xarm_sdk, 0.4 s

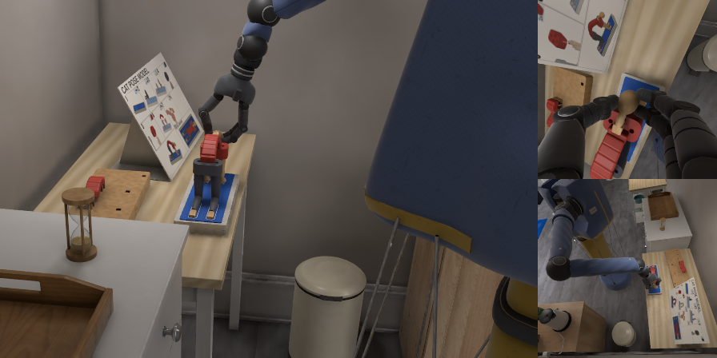R 815 -281 159, 26 16 -95, -68 -67 -30, 24, tips 0 -24 176, 15 23 178, -15 22 178. Base. Camera -240 1052 801, 50 -76 -41, -82 -57 6
arm.set_servo_cartesian([815.5, -280.6, 158.9, -162.3, -3.7, -46.5])
arm.set_gripper_position(135)
arm.move_thumb(0.0, -24.1, 176.0)
arm.move_index(15.2, 23.4, 177.8)
arm.move_middle(-15.2, 21.8, 178.1)
base.move(0.0, 0.0, 0.0)

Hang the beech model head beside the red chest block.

arm.set_servo_cartesian([815.3, -280.4, 149.9, -162.3, -3.7, -46.5])
arm.set_gripper_position(53)
arm.move_thumb(0.0, -10.4, 171.2)
arm.move_index(15.2, 12.6, 174.6)
arm.move_middle(-15.2, 9.8, 174.0)
